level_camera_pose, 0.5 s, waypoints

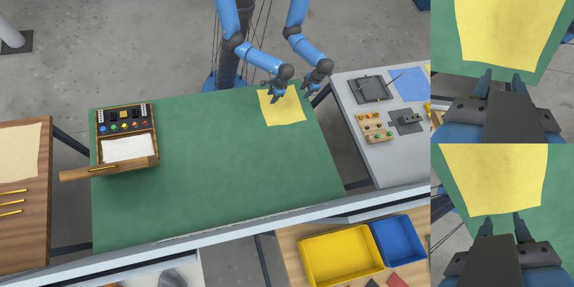R 391 1059 663, 0 100 0, 20 0 -98, 47. L 585 1060 707, 0 100 0, -20 0 98, 47. Base. Camera 1166, 7 94 34, 100 -7 0
R598765416500600500520500402047 L646765427500600500480500598047 B500500500

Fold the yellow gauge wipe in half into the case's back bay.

R596788416500600500520500402047 L645788425500600500480500598047
